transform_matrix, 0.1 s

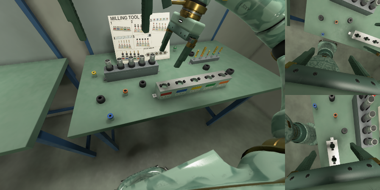R 492 -237 229, 1 30 -95, 100 0 2, 110. L 410 -44 361, 0 0 -100, 0 -100 0, 110. Base. Camera 194 -25 421, 59 -20 -78, -32 -95 0
right matrix: -0.009 1.000 0.014 0.492 0.954 0.004 0.299 -0.237 0.299 0.016 -0.954 0.229; gripper: 0.110
left matrix: 1.000 0.000 -0.001 0.410 0.000 -1.000 0.001 -0.044 -0.001 -0.001 -1.000 0.361; gripper: 0.110
base: 0.000 0.000 0.000

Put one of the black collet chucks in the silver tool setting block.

right matrix: -0.098 0.995 0.009 0.510 0.976 0.094 0.196 -0.195 0.194 0.028 -0.981 0.237
left matrix: 1.000 0.000 -0.001 0.410 0.000 -1.000 0.000 -0.044 -0.001 0.000 -1.000 0.360
